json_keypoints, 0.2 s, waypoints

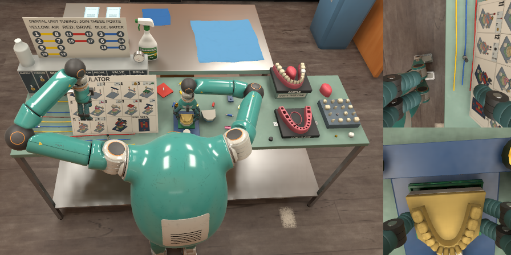R 397 -105 54, -1 -1 -100, -14 -99 1, 64, tips 0 -41 145, 12 42 147, -12 39 146. L 287 334 310, 0 0 -100, 99 -13 0, 53, tips 0 36 145, 12 -34 147, -12 -35 147. Base. Camera -619 120 1387, 57 -15 -81, -17 -98 6
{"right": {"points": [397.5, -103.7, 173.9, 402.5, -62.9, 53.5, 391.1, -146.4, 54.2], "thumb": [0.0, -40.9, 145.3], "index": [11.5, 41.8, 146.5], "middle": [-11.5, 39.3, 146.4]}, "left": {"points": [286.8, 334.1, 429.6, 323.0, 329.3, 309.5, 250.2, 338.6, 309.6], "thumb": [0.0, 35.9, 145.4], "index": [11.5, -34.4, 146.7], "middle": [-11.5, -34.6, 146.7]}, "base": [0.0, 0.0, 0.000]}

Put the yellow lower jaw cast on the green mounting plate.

{"right": {"points": [397.5, -103.8, 168.9, 401.5, -70.2, 48.6, 392.1, -139.0, 49.1], "thumb": [0.0, -29.8, 144.3], "index": [11.5, 31.4, 145.5], "middle": [-11.5, 30.8, 145.4]}, "left": {"points": [286.7, 334.1, 429.6, 322.9, 329.3, 309.6, 250.1, 338.5, 309.7], "thumb": [0.0, 36.2, 145.4], "index": [11.5, -34.7, 146.7], "middle": [-11.5, -34.6, 146.9]}}
